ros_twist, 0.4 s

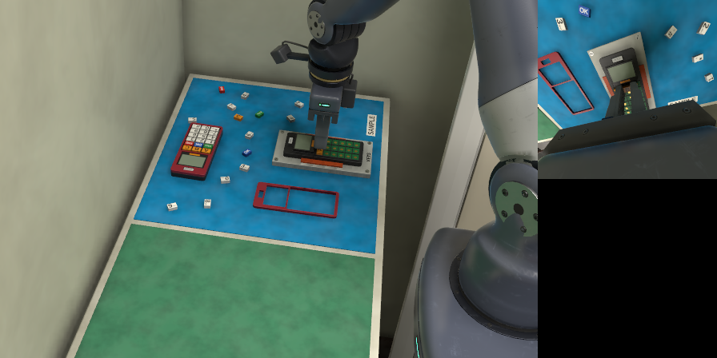R 335 -303 39, 0 0 -100, -2 -100 0, 14. Base. Camera 318 643 772, 8 -74 -66, -99 -15 5

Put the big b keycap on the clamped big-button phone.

twist: {linear: {x: 0.000, y: 0.000, z: 0.001}, angular: {x: 0.01, y: 0.00, z: 0.00}}
gripper: {position: 0.029}
cmd_vel: {linear: {x: 0.000, y: 0.000}, angular: {z: 0.000}}
